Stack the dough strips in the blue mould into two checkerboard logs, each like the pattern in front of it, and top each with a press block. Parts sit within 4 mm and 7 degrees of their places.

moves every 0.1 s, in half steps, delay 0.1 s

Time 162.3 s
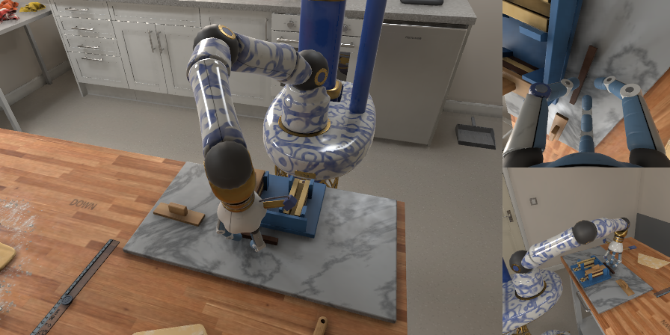C539 R493643378508596526449526418029t500479646i519512647m481513647e479568440

R502482508482562519500
R503484512482564517500
R503488514481564513500
R502494518482562509500
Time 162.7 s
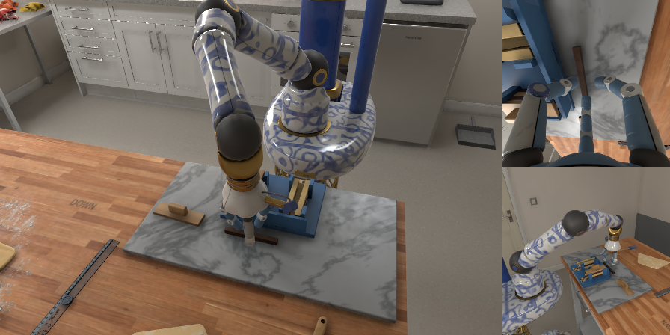C539 R494639379502600508412505453030t500477646i519512647m480512647e481554452

R505498519483556506500
R503500514489534505500
R501498504496512501500
R500500500
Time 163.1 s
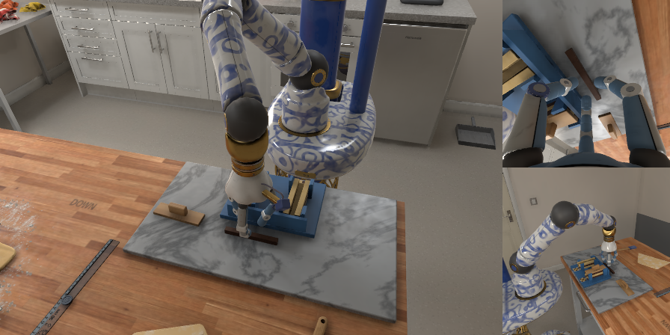C539 R495639382499600499403499478030t500477646i519512647m480512647e483547458

R500500500
R500500500500494500500t500502500i498499500m502498500
R499498496504470499500i497498499m503498499
R498500492510444498500i499499500m502499500
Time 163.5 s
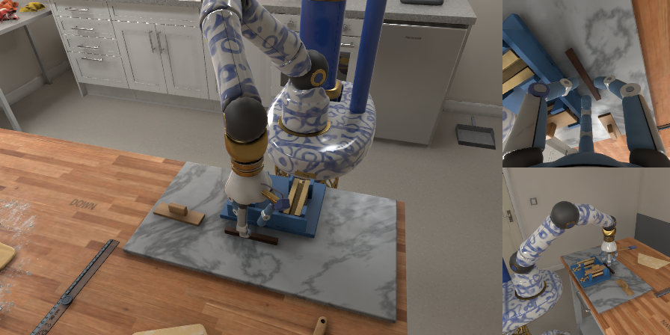C539 R494639382500600499403500474027t500478646i519511647m481511647e483547458

R498500490511434495500t500502500i497498499m503498499
R498500492511432493500t500501500i500499500m501500500
R499502494510432491500i501500500
R499504494508430490500i501501500m499501500
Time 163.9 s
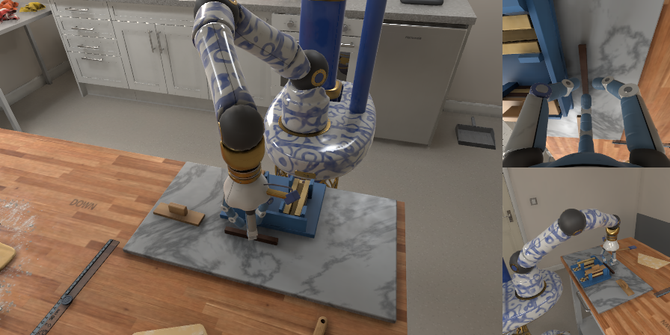C539 R494639381502600508427507432023t500480646i517509646m483510646e479554454

R499506496508430490500
R500506498508434490500
R500504498506458492500
hold
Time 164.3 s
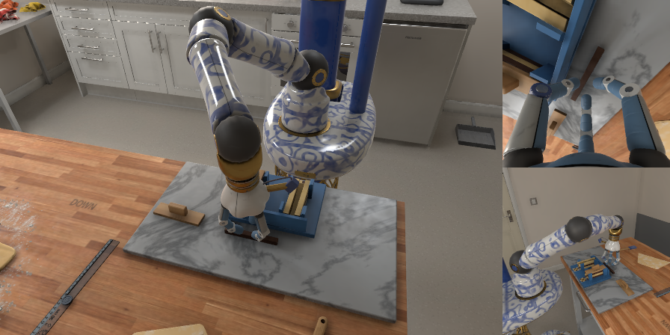C539 R494640380504599515467516407024t500480646i518510646m482510646e476562449

R500500502500498500500
hold
hold
R500514500
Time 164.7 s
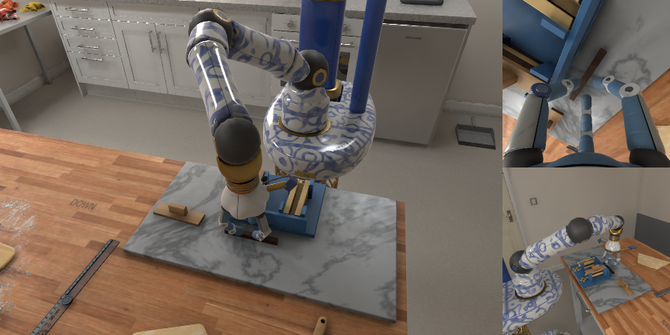C539 R494641380504599516470517406024t500480646i518510646m482511646e476563449

R500530500
R500530500
R500520500500502498500
R500512500
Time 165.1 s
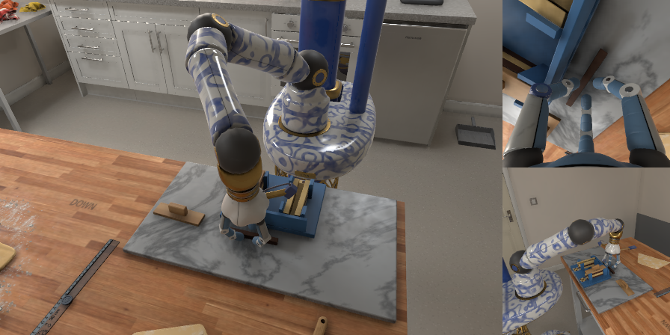C539 R494646380504599516470517406024t500480646i518510646m482511646e475565448

R500508500500500500500
R500504498
R499500494t500499500
R496500493
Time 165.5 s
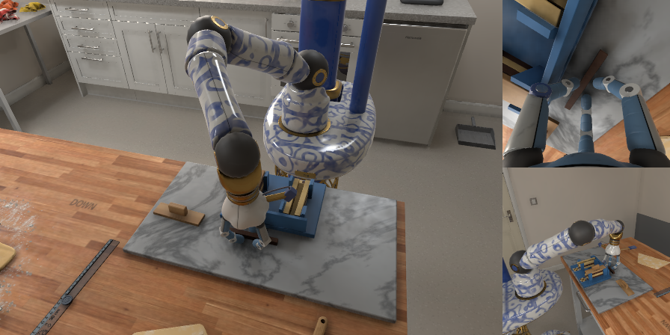C539 R494647379505599516470517406025t500480647i518510646m482511646e475566447

R498498492500502500500
R499486496499512502500
R500476498497524505500t500498500i502501500m498501500
R500476502496542507500
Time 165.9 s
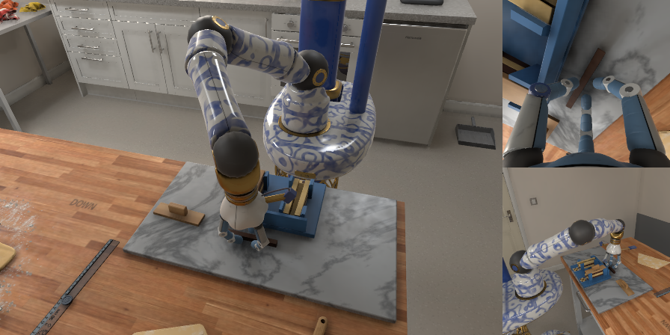C539 R493645378504599515464516408025t500479647i518510646m482511646e475566447

R500480502494558510500
R501484504492564510500
R501484506492564510500
R502484508492564508500
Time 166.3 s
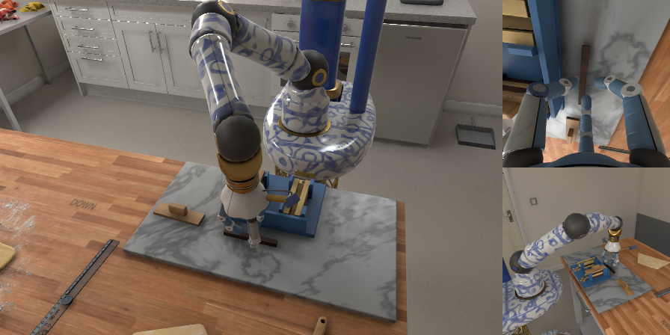C539 R493641379503600509429508430029t500477647i519511646m480512646e478559450

R502488508491564506500
R503492514491562506500
R504496517493556504500
R503498512494534501500
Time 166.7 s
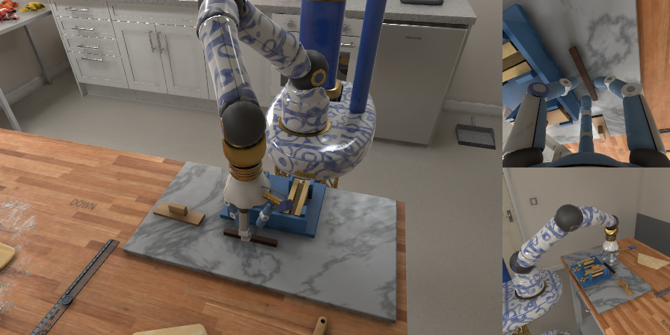C539 R494639381500600501403500474029t500477647i519511646m480512646e482549457

R501500504498512500500
hold
R500500500
R500502500
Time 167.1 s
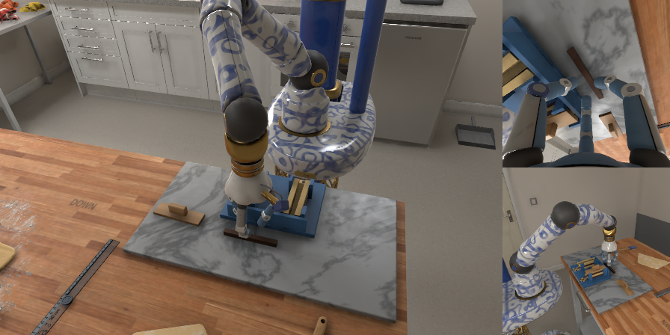C539 R494639382499600500402499479029t500477647i519511646m480512646e483548457

R500514500
R500528498
R500534500
R500532500t500503500i498499500m502499500
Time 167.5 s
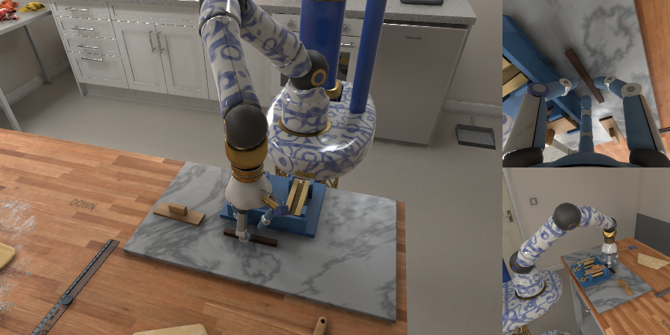C539 R494643381500600500402500479029t500477647i519511646m480512646e482549456

R500522500t500505500i496498500m504498500
R502512500t500505500
Rt500505500i496498500m504498500
Rt500504500i496497500m504498500
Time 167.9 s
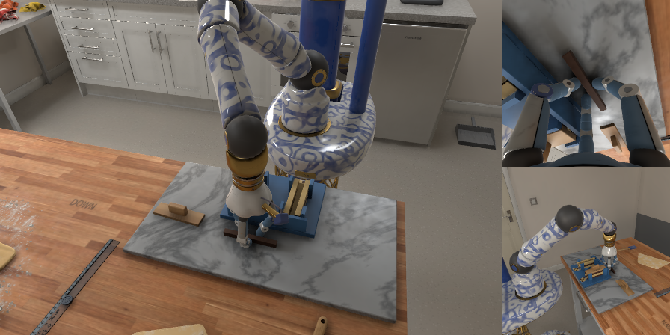C539 R495647381500600500402500479021t500482647i516510646m484510646e481551455

Rt500502499i497498499m502498499
Rm502499499
R500496500500498500500t500503499i496498498m503499499
R500476500500496500500i497498499
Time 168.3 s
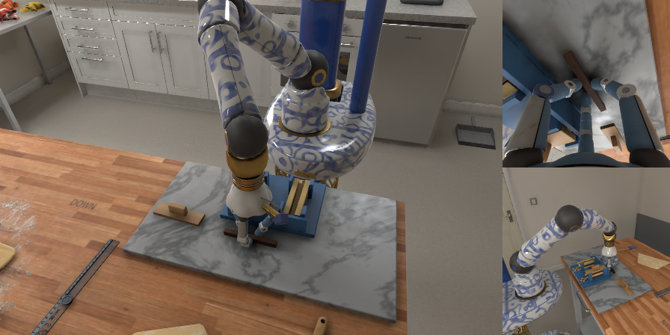C539 R494647381500600500402500479017t500484646i515509646m486508646e481551455

R502452501500490500500
R510438506500466500500t500501500
R517438512500442500500
R526448522500430500500
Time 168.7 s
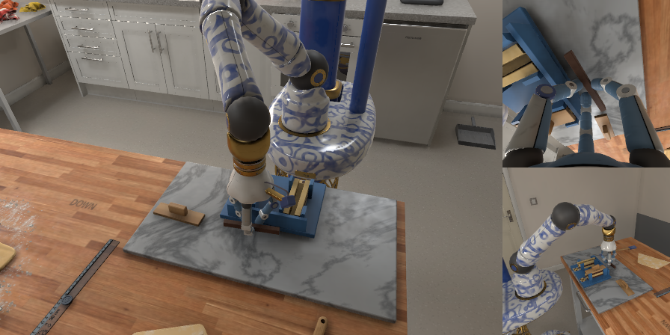C539 R496637382499600500408499462015t500485646i515509647m487507646e482548458

R534460530500426500500
R541474533500426500500i496498498
R546484536502426500500
R549492537502426500500m502501499
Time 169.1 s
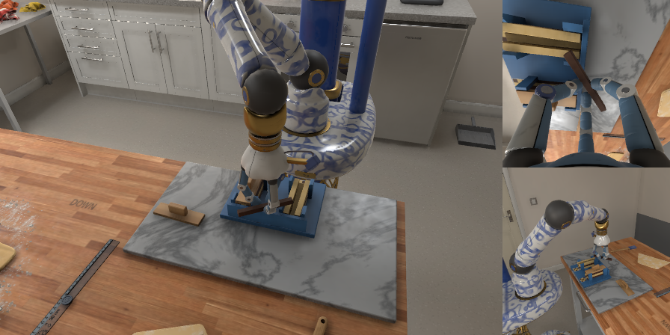C539 R504629389499600499441498420015t500485646i514508647m487507646e482545464

R547498540502426500500i497498499m502501500
R547502540502426500500e481514513
R547504540502428500500m501501500e479518507
R544508534501436498500
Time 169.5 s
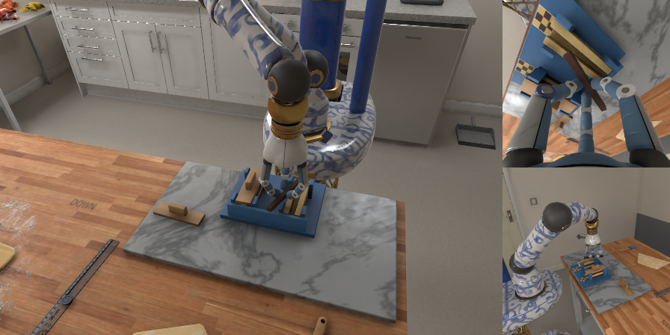C539 R514629397499600499492499400015t500485646i515508647m487508646e479546468

R538510530501448498500
R521508517500470500500
R508502506
hold
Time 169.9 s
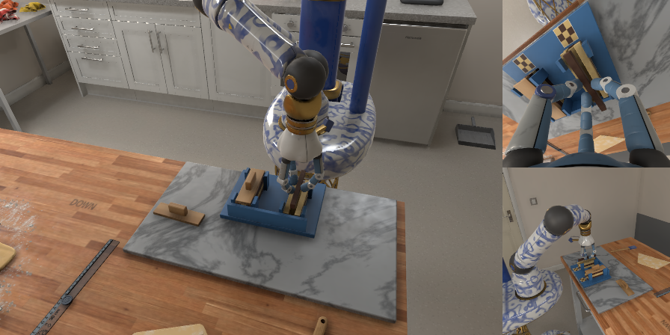C539 R520631402499600499523499403015t500485646i515508647m487508646e477548468

hold
R498512500501502498500
R498522500
R498518499
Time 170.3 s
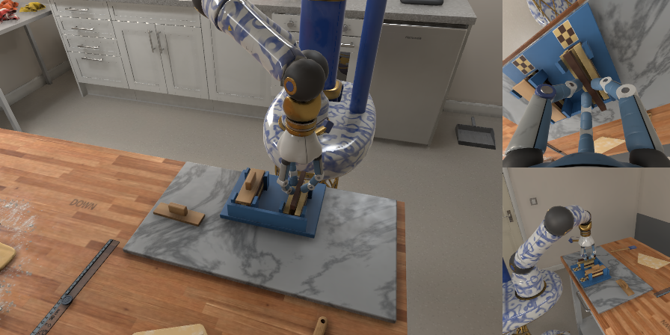C539 R520632402500600499522500402015t500485646i515508647m487508646e477549468

R500510498
R500504500
hold
hold
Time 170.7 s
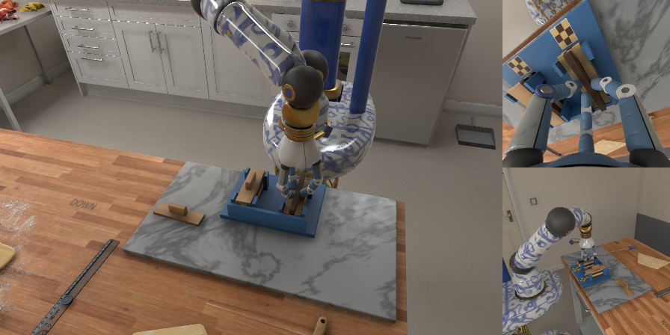C539 R520635402500600499522499402015t500485646i515508647m487508646e476550467

R500500500
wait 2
R499502502502500500500
R499504502
R500506500
Ri499499500m501500500
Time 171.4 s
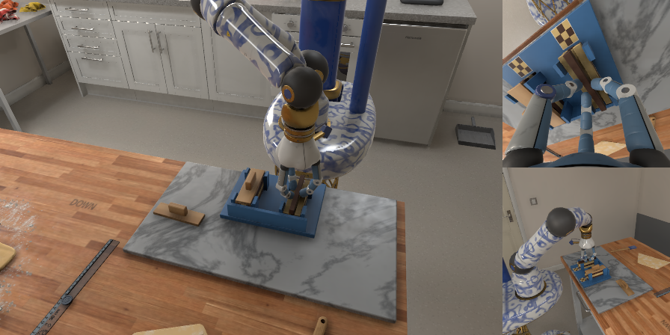C539 R520635402500600500522500402015t500485646i515508647m487508646e476550467

R500500500t500499500i501500500m499500500
R500498500t500498500i501501500m499501500
R500498500t500497500i502501500m498502500
R500498500t500497500i502501500m497502500
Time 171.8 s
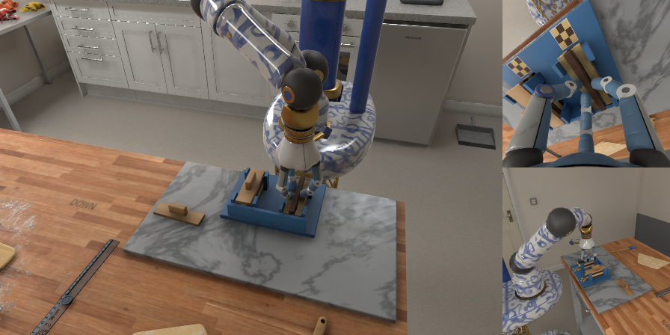C539 R520635402500600500522500402017t500484646i516509647m486508646e476550467

Rt500496500i503502500m497502500
Ri502501500
hold
R500496500
